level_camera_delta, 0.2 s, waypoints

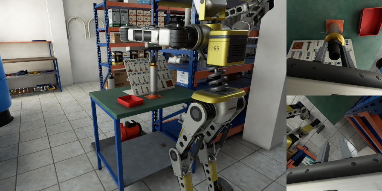R 487 88 1389, -11 99 0, 2 0 100, 28. L 70 155 1334, 0 100 1, -94 0 -34, 35. Base. Camera 426, -1 30 95, 100 2 0

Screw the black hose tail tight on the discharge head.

R500500500 L501500498499501500492
